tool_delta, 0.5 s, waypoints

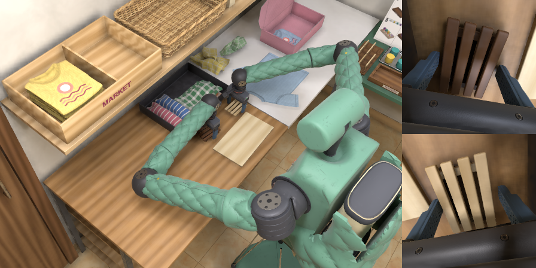R 242 1656 1452, 0 100 0, -76 0 66, 83. L 94 1656 1281, 0 100 -1, 67 -1 -74, 85. Base. Camera 2474, 3 80 61, 100 -4 0

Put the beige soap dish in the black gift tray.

R499500501500500500487 L500500500500501500487 B500500500
